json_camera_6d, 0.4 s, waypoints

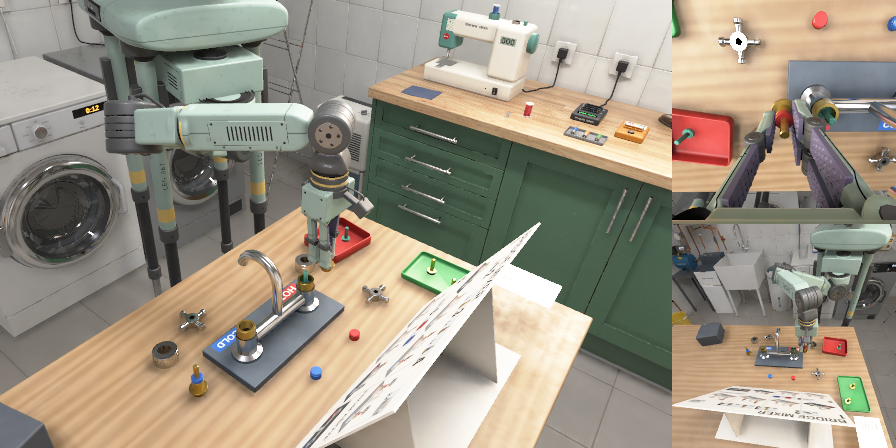R -21 53 943, -6 83 55, -59 41 -70, 17. Base. Camera 681, 6 -82 -56
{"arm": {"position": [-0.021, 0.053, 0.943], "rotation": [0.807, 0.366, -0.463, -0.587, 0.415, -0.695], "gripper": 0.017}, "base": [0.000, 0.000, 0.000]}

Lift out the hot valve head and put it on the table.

{"arm": {"position": [0.003, 0.080, 0.996], "rotation": [0.807, 0.365, -0.464, -0.587, 0.419, -0.692], "gripper": 0.000}, "base": [0.000, 0.000, 0.000]}
